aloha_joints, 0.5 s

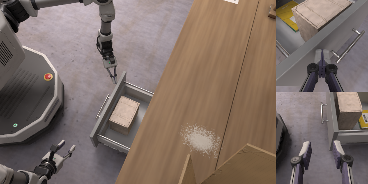R joints 122 16 110 66 -49 16, 496 -155 380, 1 80 -60, 100 -1 1, 40. L joints 105 33 110 108 -49 -12, 520 281 259, 55 -61 -57, -74 -67 -1, 0. Torso joints 133. Camera 799 -273 1445, -10 42 -90, 92 39 7
[1.832, 0.582, 1.915, 1.877, -0.857, -0.209, 0.00, 2.130, 0.273, 1.919, 1.156, -0.849, 0.274, 0.42, 0.133]

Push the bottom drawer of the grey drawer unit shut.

[1.778, 0.382, 1.535, 1.821, -0.796, 0.232, 0.00, 2.130, 0.274, 1.919, 1.156, -0.850, 0.273, 0.42, 0.133]
